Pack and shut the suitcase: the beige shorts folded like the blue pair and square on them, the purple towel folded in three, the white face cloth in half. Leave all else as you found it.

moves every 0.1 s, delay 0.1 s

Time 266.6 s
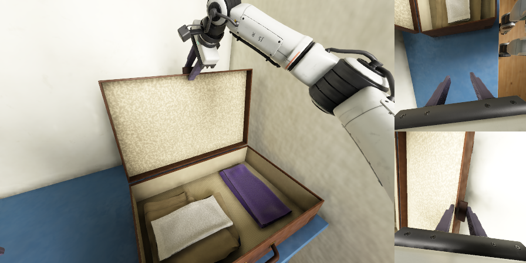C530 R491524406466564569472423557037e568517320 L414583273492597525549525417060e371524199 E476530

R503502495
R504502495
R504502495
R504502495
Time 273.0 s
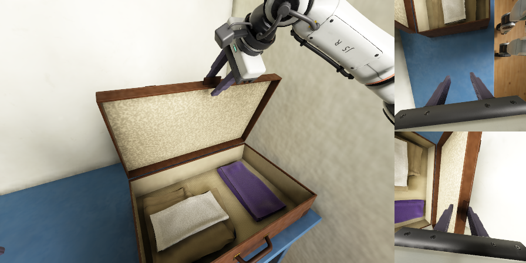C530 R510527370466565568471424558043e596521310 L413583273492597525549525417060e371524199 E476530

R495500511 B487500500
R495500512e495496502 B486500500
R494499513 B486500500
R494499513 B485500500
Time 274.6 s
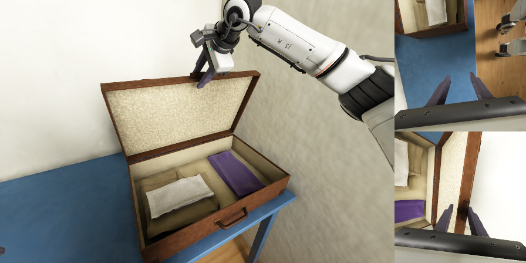C530 R498528395466565568471424558043e580519317 L413584273492597525549525417060e371524199 E476530

R494500513 B486500500
R494500513 B486500500
R495500512 B487500500
R495500511 B487500500
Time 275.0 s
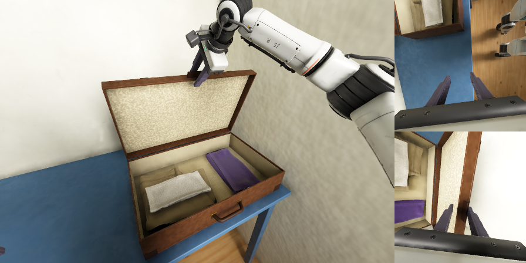C530 R496528401466565568471424558043e575519319 L413584273492597525549525417060e371524199 E476530

R495500511 B488500500
R495500510 B489500500
R496499509 B490500500
R497500508 B491500500
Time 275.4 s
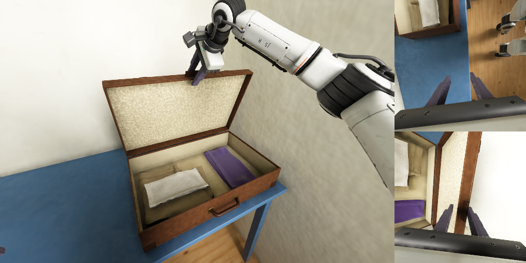C530 R494528405466565568471424558043e570519320 L413584273492597525549525417060e371524199 E476530

R498500507 B493500500
R497500506 B494500500
R497500505 B494500500
R498500504 B495500500
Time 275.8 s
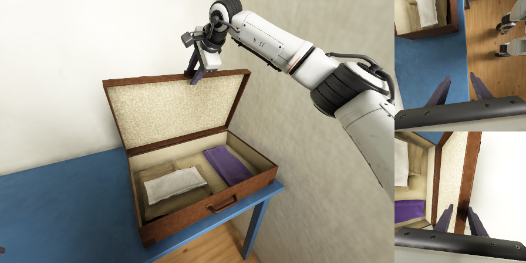C530 R493528408466565568471424558043e568518320 L413584273492597525549525417060e371524199 E476530

R499500502
R499500502 B498500500
hold
hold
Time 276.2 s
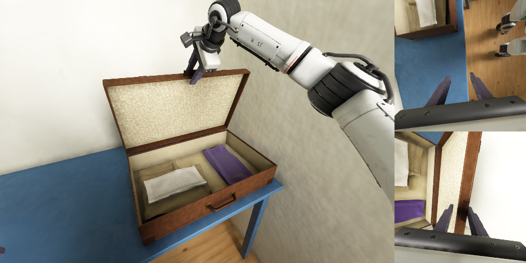C530 R492528409466565568471424558043e567518320 L413584273492597525549525417060e371524198 E476530

hold
hold
R500499501
R499497502
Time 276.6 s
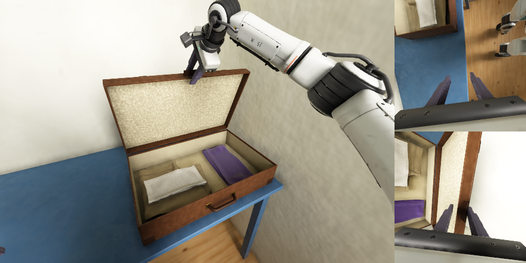C530 R492527409466565568471424558043e567518320 L413584273492597525549525417060e371524199 E476530

R498497504
R498498505
R498499506
R497501506
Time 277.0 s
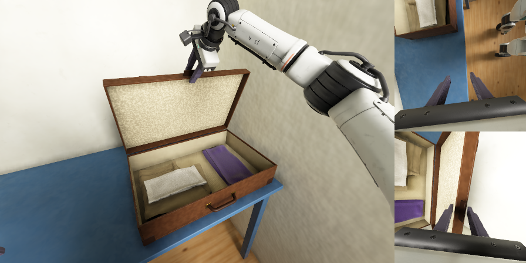C530 R491526411466565568471424558043e564517320 L413584273492597525549525417060e371524199 E476530

R497504505
R498506504
R499506504
R499505503
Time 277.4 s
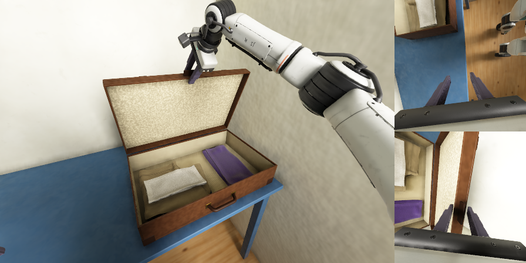C530 R490529413466565568471424558043e562518321 L413584273492597525549525417060e371524199 E476530

R499504502
R499502501
hold
R500500500
hold
